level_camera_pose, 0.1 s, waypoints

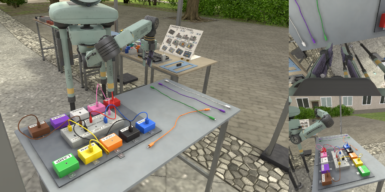R 30 426 1266, -6 99 8, -86 -1 -51, 25. Base. Camera 628, 2 46 89, 100 -3 0
R507607567494599508414499449025 B500500500

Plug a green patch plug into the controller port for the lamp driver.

R520615578494599508418500443025
